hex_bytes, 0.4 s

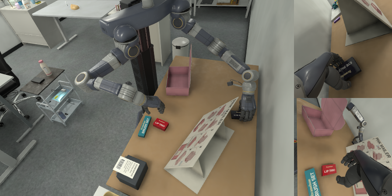R -62 742 606, 0 100 0, 94 0 35, 43, tips 15 17 124, 21 76 125, 4 76 125, -13 77 122, -27 78 110. L 454 898 647, 0 100 0, 21 0 98, 64, tips 15 -7 125, 21 -86 126, 4 -86 125, -12 -87 122, -28 -89 109. Base. Camera 1694, -10 72 69, 99 13 0

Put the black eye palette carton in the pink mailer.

8008008008008008008CD80080080080080080080080080080080080080080080080080080080080080077E8017CF800800852800800853801801856800804847803800800800
